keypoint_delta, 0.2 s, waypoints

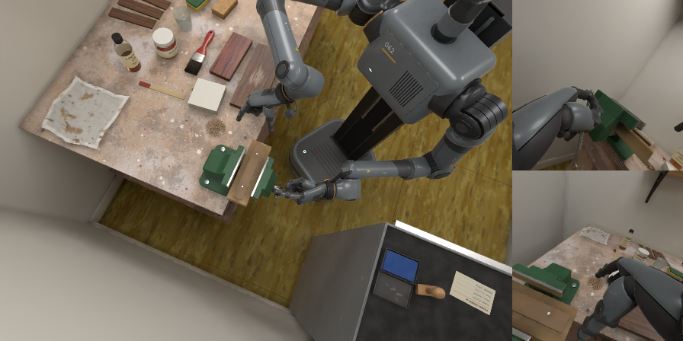R 31 801 392, -13 94 -30, -91 1 42, 63, tips 17 -8 123, 28 100 125, 6 44 75, -13 40 67. L 136 900 228, -82 16 55, 57 24 79, 0, tips 35 -77 95, 29 -108 121, 6 -41 65, -13 -37 59. Camera 1853, 4 96 28, 100 -4 0

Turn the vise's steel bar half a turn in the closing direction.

R500500500504500497496500501t500499500i500500500m500501501r500499499 L493514482499500499499500499t500500500i500498499m500501500r500500500
